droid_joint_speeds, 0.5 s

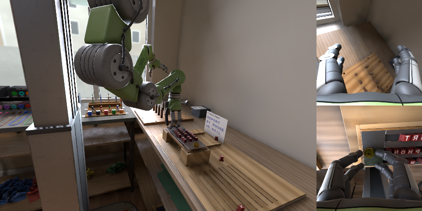R joints -39 -18 63 58 133 130 -97, 390 53 103, 0 0 -100, -3 -100 0, 28, tips 19 -22 146, 18 22 146, -18 22 146, -18 -22 147. L joints 42 4 33 104 145 109 -106, 499 572 352, 59 52 -62, 78 -57 26, 126, tips 18 74 147, 18 -74 147, -18 -74 147, -18 74 147. Torso joints 765. Base. Camera 26 -619 425, 36 89 -27, 93 -36 5

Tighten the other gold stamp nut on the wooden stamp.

[0.01, -0.08, 0.16, -0.14, 0.05, -0.08, -0.23, 0.78, 0.000, 0.000, 0.000, 0.000, 0.000, 0.000, 0.000, 0.000, 0.000, 0.000, 0.000, 0.000, 0.00, 0.00, 0.00, 0.00, 0.00, 0.00, 0.00, 0.00, 0.000, 0.000, 0.000, 0.000, 0.000, 0.000, 0.000, 0.000, 0.000, 0.000, 0.000, 0.000, 0.000, 0.000, 0.000, 0.000]
